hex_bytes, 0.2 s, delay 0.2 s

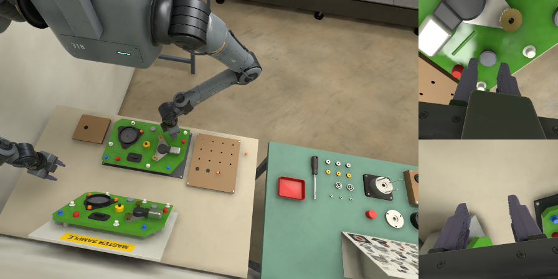R -605 984 266, 0 100 0, 30 -1 95, 54. L -129 1043 487, 0 100 0, -45 0 90, 29. Base. Camera 1135, 5 92 40, 100 -5 0

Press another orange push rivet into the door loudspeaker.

8008008008008008006D86196AD820817807885B07800800800
